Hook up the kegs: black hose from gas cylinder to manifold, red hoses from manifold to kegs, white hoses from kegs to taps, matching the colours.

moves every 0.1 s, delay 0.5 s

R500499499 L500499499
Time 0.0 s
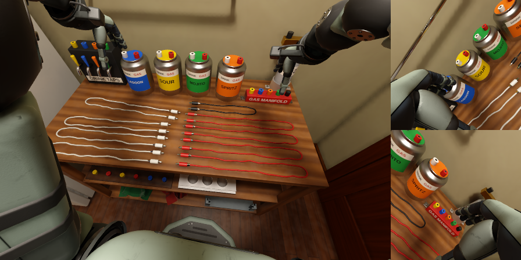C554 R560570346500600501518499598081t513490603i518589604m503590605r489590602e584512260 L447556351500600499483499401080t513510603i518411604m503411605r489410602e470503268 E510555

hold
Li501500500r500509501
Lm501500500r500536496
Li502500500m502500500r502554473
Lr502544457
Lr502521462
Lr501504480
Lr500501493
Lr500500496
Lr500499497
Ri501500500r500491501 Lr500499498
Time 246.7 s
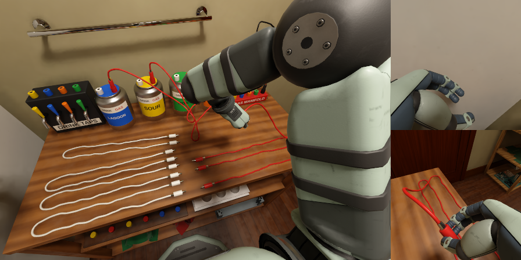C550 R537597350517578560574530440010t513529603i520552604m505552605r492536546e530513290 L349601305469542585589483541027t513480604i520441605m505441606r492466555e396521238 E484550

R531501533514489492500
R531501534514489492500t502520492i498491497m499488494
R531502533513490492500
R531503533513490491500
R531505533514489491500
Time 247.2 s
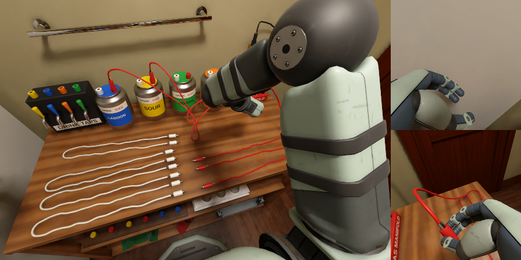C550 R553598368514559579588529463010t513529603i520552604m505552605r492536546e532516296 L349601305469542585589483541027t513480604i520441605m505441606r492466555e396521238 E484550

R530507532514489491500
R528510530513489492500
R526517528513489492500
R522525524513490492500
R516532520510492494500
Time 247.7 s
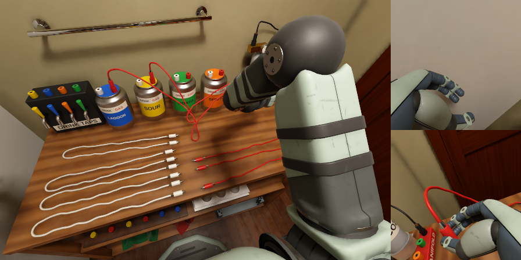C550 R568598386506537593597520486010t514529604i520552605m505551605r492536546e536525306 L349601305469542585589483541027t513480604i520441605m505441606r492466555e396521238 E484550

R510534516507495496500
R504529510
R501523505501499499500t500520491m500489495
R500512502
R500504500
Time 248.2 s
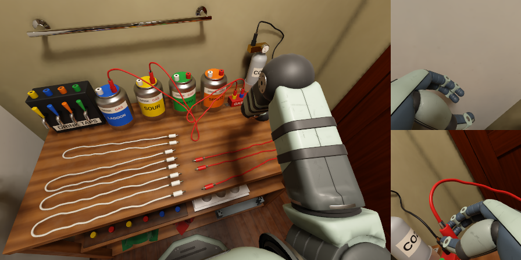C550 R581605402491514599600505508010t514529604i519552605m505551604r492536546e543544319 L348601305469542585589483541027t513480604i520441605m505441606r492466555e396521238 E484550

hold
hold
hold
hold
R500499499
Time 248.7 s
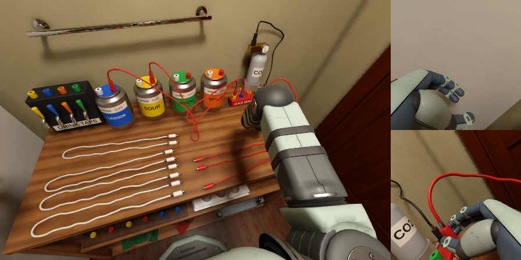C550 R584618408487509599599499514010t514529603i519552605m506551605r492536546e545561323 L349601305469542585589483541027t513480604i520441605m505441606r492466555e396521238 E484550

R500498499
hold
R500499499
hold
hold
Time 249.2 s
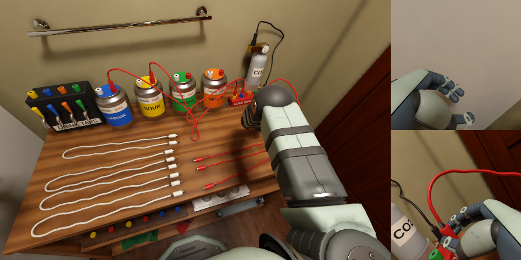C550 R584618408487509599599500513010t514529603i520552605m506551605r492536546e545561324 L348601305469542585589483541027t513480604i520441605m505441606r492466555e396521238 E484550

R499500509
R498501519500500499500
R497503528500500498500
R497504532500500498500
R497503530
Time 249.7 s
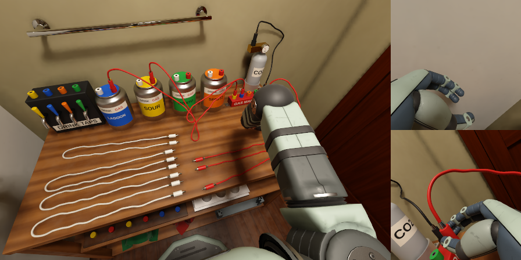C550 R583618408487509599599500513010t514529603i520552605m506551605r492536546e545561323 L348601305469542585589483541027t513480604i520441605m505441606r492466555e396521238 E484550

R498502524500500499500
R498502517
R499501510
R499499504
hold
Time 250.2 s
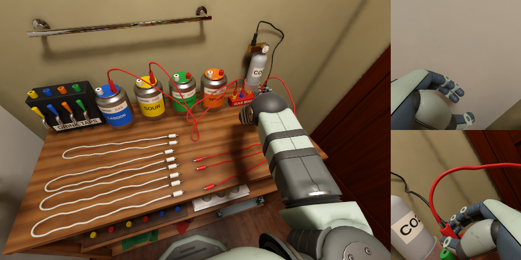C550 R582619417487509599599498513010t514529603i520552605m506551605r492536546e545569324 L348601305469542585589483541027t513480604i520441605m505441606r492466555e396521238 E484550

R500499499t499520492i499491498
hold
hold
hold
R501500498
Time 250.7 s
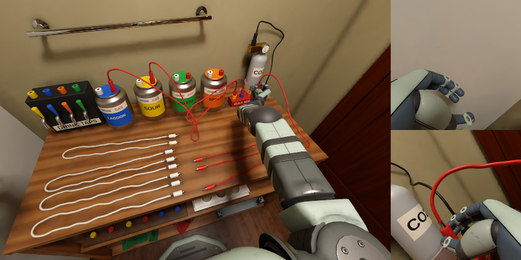C550 R581620427487509599599496513010t514529603i520552605m506551605r492536546e547578324 L349601305469542585589483541027t513480604i520441605m505441606r492466555e396521238 E484550

R501501498
R501502498
R501503498
R501505498
R501506499
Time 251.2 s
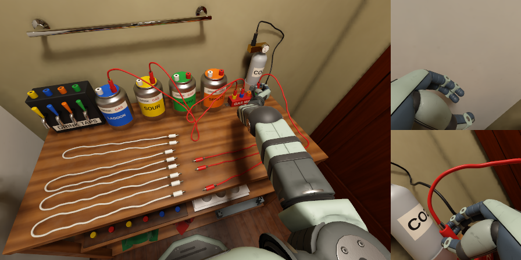C550 R581620427487509599599496513010t512529604i520552605m506552605r492536546e547579324 L348601305469542585589483541027t513480604i520441605m505441606r492466555e396521238 E484550

R501506499
hold
hold
R501501499
R500497499
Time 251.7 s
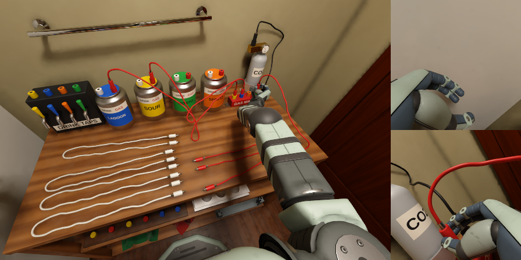C550 R581621427487508599599496513010t513529604i520552605m506552605r492536546e547580324 L349601305469542585589483541027t513480604i520441605m505441606r492466555e396521238 E484550

R500496498
R500497497t501520492i499492497m498488494
R500499497
R500502498
R500504498
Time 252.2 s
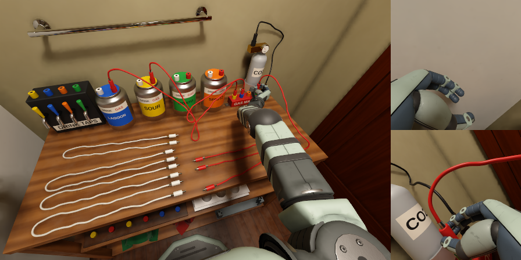C550 R582621428487508599599496513010t513529604i520552605m506552605r492536546e547580324 L348601305469542585589483541027t513480604i520441605m505441606r492466555e396521238 E484550

R501504499
hold
hold
hold
R501503499499500500500t501522491i498491497
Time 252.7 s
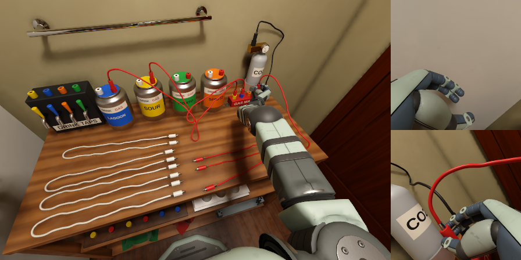C550 R581621427487509599599496513010t512529604i520552605m505552605r492536546e547578324 L349601305469542585589483541027t513480604i520441605m505441606r492466555e396521238 E484550

R501505499t501523490m500487494
R501506498i498490496
R501507498499500500500
R501508498
R501509499
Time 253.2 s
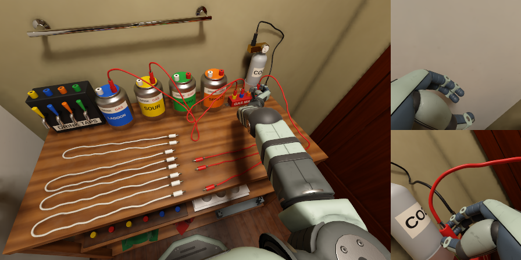C550 R581621427487509599599496513011t513529604i520552605m505551605r492536546e547580324 L349601305469542585589483541027t513480604i520441605m505441606r492466555e396521238 E484550

hold
hold
hold
R501502499e497502500
R501499498t499517493i499492497m499490495
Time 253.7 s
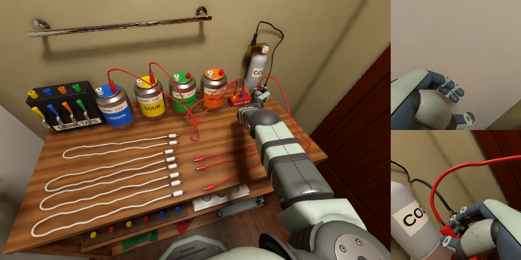C550 R581623427487509599599496513010t514529604i520553605m506551605r492536546e547581324 L348601305469542585589483541027t513480604i520441605m505441606r492466555e396521238 E484550

R501498499t499506498i500497499m499497498
R501499499t501500500i500501500m500501500
Rt500499500
Ri500501500m500501500
Rt500500499i500501500m500501500
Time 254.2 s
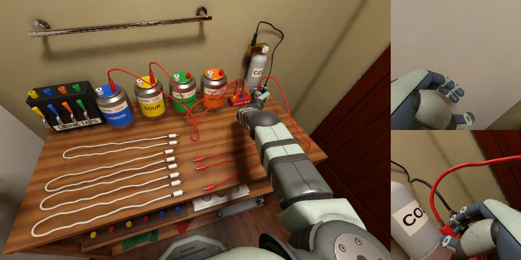C550 R581623427487509599599496513010t515529604i520553605m506551605r492536546e547582324 L348601305469542585589483541027t513480604i520441605m505441606r492466555e396521238 E484550

Rt500498500i500503500m500503500
Rt500496500i500504500m500504500
Ri500502500m500503500
Rm500502500r500499502
R500498498t499498500r500499504
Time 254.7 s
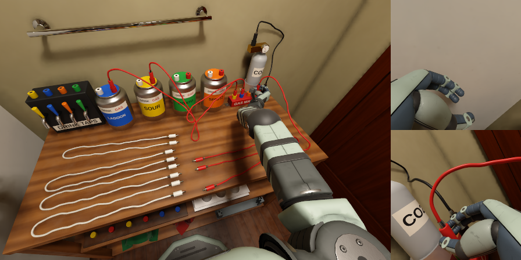C550 R581623427487510599599496513014t515527604i520554605m506553605r492536546e546581324 L349601305469542585589483541027t513480604i520441605m505441606r492466555e396521238 E484550

R501494499t498498500r500499504
R501490499m499500500r500499505
R501491499r500499505
hold
Rr500500503
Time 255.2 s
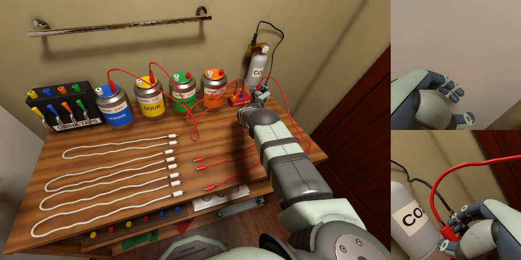C550 R581623427487510599599496513022t515523604i520558605m506557605r492536547e546581324 L349601305469542585589483541027t513480604i520441605m505441606r492466555e396521238 E484550

hold
R501498499i500499500m500499500
R501494498t500502500
R501488498t500509498i499496499m500495498r500500498
R501485498t500499500i500501500m500499500r499500500
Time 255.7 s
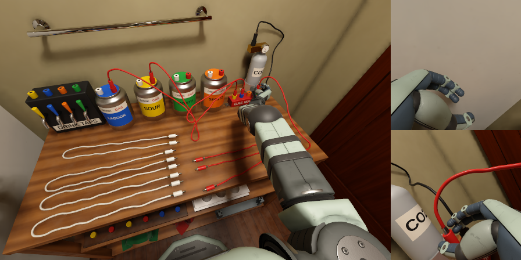C550 R582620427487510599599496513023t513522604i520557605m505558605r492534554e546578324 L349601305469542585589483541027t513480604i520441605m505441606r492466555e396521238 E484550

R501485498t500506499i499497500m500496499r500500499
R501491498t500496501i500502501m500502501r500500501
hold
Rm500503501
R500499499t500500501i500498500m500499501
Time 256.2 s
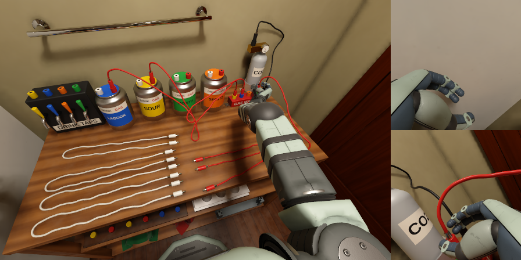C550 R582617426487510599599496513017t513526603i520555605m505555604r492534555e546575324 L348601305469542585589483541027t513480604i520441605m505441606r492466555e396521238 E484550

Rt500504501i500495500m500495500
Ri500495500
Rt500505500i500495500m500494500
Rt500506500i500494500m500495500
Rt500505500i500494500m500495500
Rt500505500i500494500m500494500
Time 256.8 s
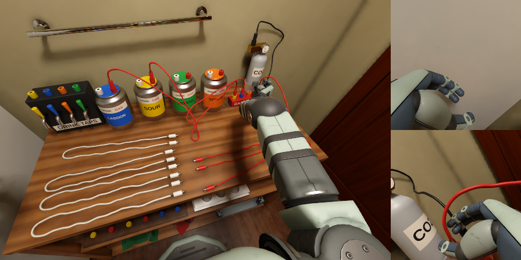C550 R582614426487510599599496513021t513523604i520556605m505556605r492534556e546571324 L348601305469542585589483541027t513480604i520441605m505441606r492466555e396521238 E484550

Rt500505500i500494500m500495500
Rt500507499i500493499m500500499
Rt500509499i500492498m500501499
Rt500510497i499494498m500494498
Rt501516494i497492497m499491497r500500498
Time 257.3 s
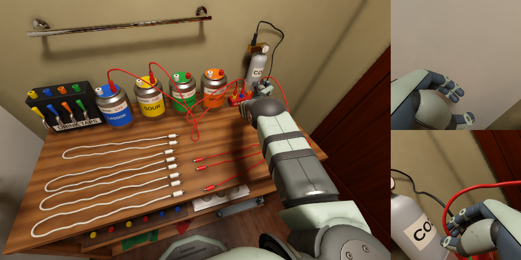C550 R582614426487510599599496513005t513530605i520548606m505548605r492534556e546571324 L349601305469542585589483541027t513480604i520441605m505441606r492466555e396521238 E484550

Rt501517494i496491497m499490497
R500501500t501518494r500500497
R500502501
R500506500t501519494r500500498
R500510499t502522492i498491496m499491495r500500498
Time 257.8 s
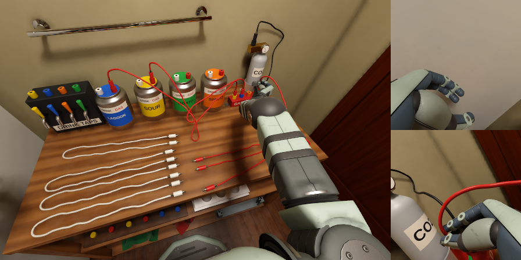C550 R582614426487510599599496513002t513530606i522544606m506547606r492534556e546571324 L349601305469542585589483541027t513480604i520441605m505441606r492466555e396521238 E484550

R500513498t502524491i497490496m499490495r500500498
R501517498t502526489i496488495m499488494r500500498
R501520499t502528488i496487494m500487493r500500498
R501522499t503530486i497485493m499486492r500501498
R501524499r500501498
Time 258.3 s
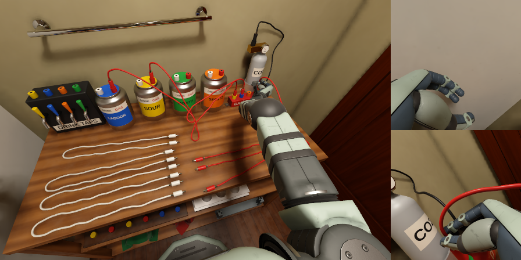C550 R582614427487509599599496513002t513529606i520543606m505544606r492534552e546572325 L349601305469542585589483541027t513480604i520441605m505441606r492466555e396521238 E484550

R500525499
R500526499r500501499
R500528499r500501499
R500528499i497483493
hold
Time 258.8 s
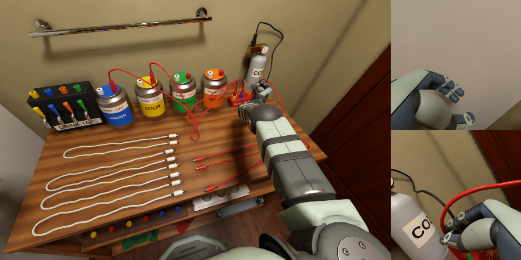C549 R582617428487508599599495513000t516531606i522544606m504544606r492534549e547577326 L349601306469542585589483541027t513480604i520441605m505441606r492466555e396522240 E484550

hold
R500524500
R500519500i493484493
R500513501
R500506501
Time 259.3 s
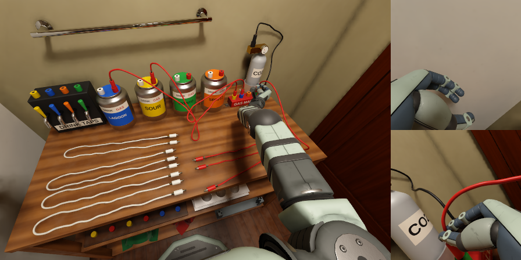C549 R582619428487506599599494513000t520533605i519545606m508545606r492536547e548581326 L349601306469541585589482541027t513480604i520441605m505441606r492466555e397522241 E484550

R500501501
R499495502e494491500
R499490501e495490501
R499489501t493519492i495490496m498492495r500500502
R499489501t491501497i498504499m499504498r500498505
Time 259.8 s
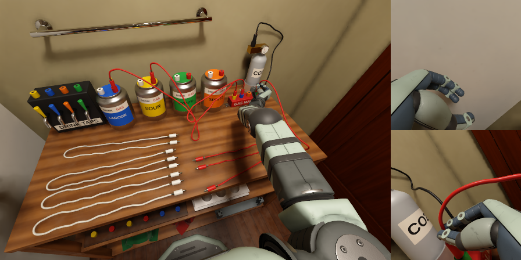C549 R582619428487507599599495513000t522533605i523545606m508545606r492536547e548579326 L349601306469542585589483541027t513480604i520441605m505441606r492466555e397522240 E484550

R499489500t491489499i500513499m500513499r500498507
Rt491487499i500515499m500514500r500499505
Rt496487500i499512499m499512501r500500504
Rt499494501i499504500m499505501r500500502
Rm499501500
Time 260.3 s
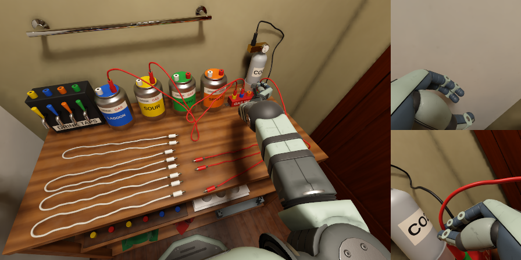C550 R582618426487511599599496513000t522533605i522545606m507544605r492536547e545573324 L348601305469542585589483541027t513480604i520441605m505441606r492466555e396521237 E484550

Rm500499500
hold
R501500498
hold
hold
